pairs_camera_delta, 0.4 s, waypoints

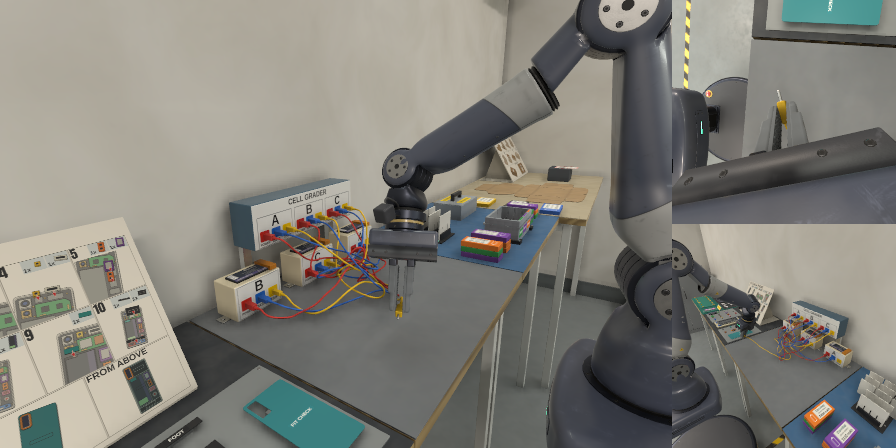R 105 131 607, -8 99 -14, -96 -5 27, 10. Base. Camera 410, -4 -96 -28

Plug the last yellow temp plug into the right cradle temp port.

position x=+61 y=-39 z=+114 rotation rx=+0.8 ry=+24.1 rz=+6.9 grip=-10 | base forward=+0 left=+0 turn_left=+0.0
